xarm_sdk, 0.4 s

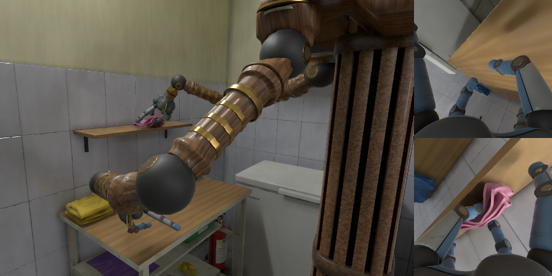R 926 -73 445, 67 0 -74, 74 0 67, 6, tips 0 -10 181, 116 0 177, 0 15 181, -115 0 177. L 554 285 110, 0 -71 -71, 0 71 -71, 40, tips 0 29 179, 145 0 159, 0 -30 179, -146 0 158. Base. Camera -132 897 592, 56 -81 -17, -82 -58 3
right.set_servo_cartesian([926.1, -73.1, 445.3, 137.9, 0.1, 90.1])
right.set_gripper_position(26)
right.move_thumb(0.0, -10.4, 181.2)
right.move_index(116.0, 0.1, 176.7)
right.move_middle(-0.5, 15.3, 181.3)
right.move_ring(-115.3, -0.2, 177.0)
left.set_servo_cartesian([553.7, 285.4, 109.8, -134.9, 0.2, -179.9])
left.set_gripper_position(175)
left.move_thumb(0.0, 29.5, 178.9)
left.move_index(144.6, -0.1, 158.9)
left.move_middle(-0.1, -30.2, 179.2)
left.move_ring(-145.8, 0.2, 157.5)
base.move(0.0, 0.0, 0.0)

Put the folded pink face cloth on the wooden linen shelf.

right.set_servo_cartesian([923.8, -75.5, 436.4, 136.5, 0.3, 90.1])
right.set_gripper_position(0)
right.move_thumb(0.0, 3.2, 173.8)
right.move_index(115.6, 0.1, 176.9)
right.move_middle(-0.4, -3.2, 171.3)
right.move_ring(-115.4, -0.2, 176.6)
left.set_servo_cartesian([553.6, 285.3, 109.9, -134.9, 0.2, -179.9])
left.set_gripper_position(174)
left.move_index(145.9, -0.1, 157.9)
left.move_middle(-0.1, -30.8, 178.4)
